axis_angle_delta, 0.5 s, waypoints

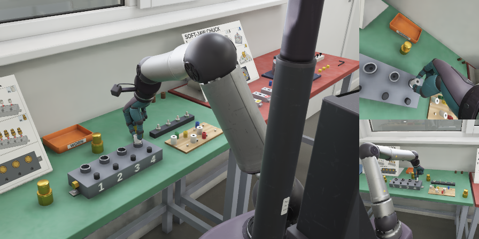R 552 120 77, -22 -3 -98, 97 11 -22, 9, tips 16 29 124, 16 60 126, 7 45 65, -10 42 58, -22 41 53. Base. Camera -397 541 644, 77 -47 -44, -51 -86 2

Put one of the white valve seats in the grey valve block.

position: -0.7 -0.1 -0.8; rotation: 0.12 -0.99 -0.04 11.9; gripper: 0.0; thumb: 0.0 0.9 -0.2; index: 0.1 -0.8 -0.2; middle: 0.0 0.0 0.0; ring: 0.0 0.0 0.0; little: 0.1 -0.1 0.1
base: 0.0 0.0 0.0
